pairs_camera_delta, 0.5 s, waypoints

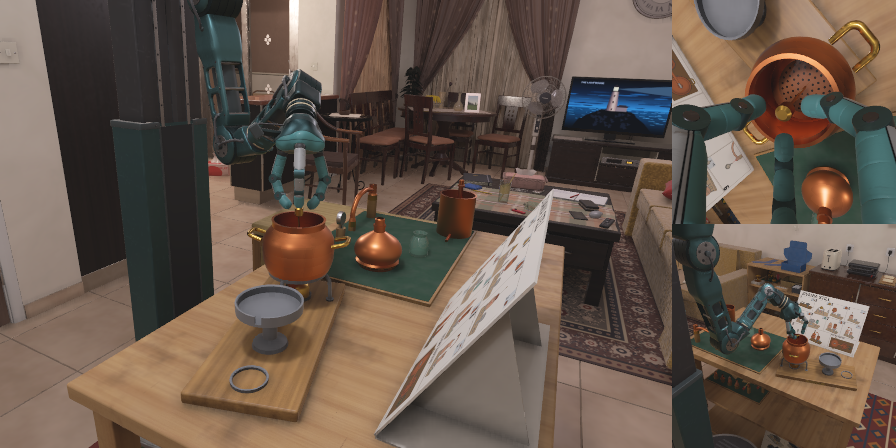R -69 -43 839, -2 100 -2, -7 1 100, 36, tips 0 -27 152, 22 13 152, -22 13 152. Base. Camera 453, 4 -94 -33

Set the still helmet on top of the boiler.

position x=+21 y=-31 z=+31 rotation rx=+1.2 ry=-6.7 rz=-5.7 grip=+8 thumb thumb_x=+0 thumb_y=-4 thumb_z=+0 index index_x=+4 index_y=+2 index_z=+0 middle middle_x=-3 middle_y=+2 middle_z=+0 | base forward=+0 left=+0 turn_left=+0.0
